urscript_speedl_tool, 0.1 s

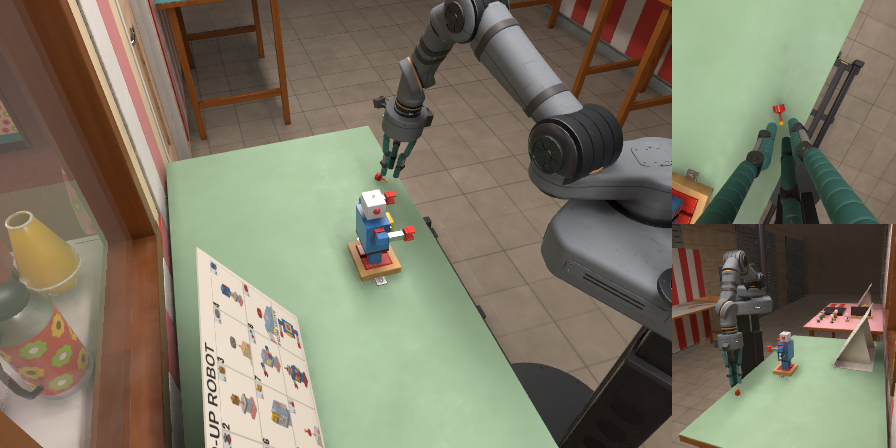R 122 829 1032, -14 99 10, 15 -8 99, 23. Base. Camera 881, -2 71 71, 100 3 0

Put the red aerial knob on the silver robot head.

speedl(in_tool([0.011, -0.009, 0.073, 0.02, 0.05, 0.09]), a=5)
rq_move(210)
set_base([0.000, 0.000, 0.00])
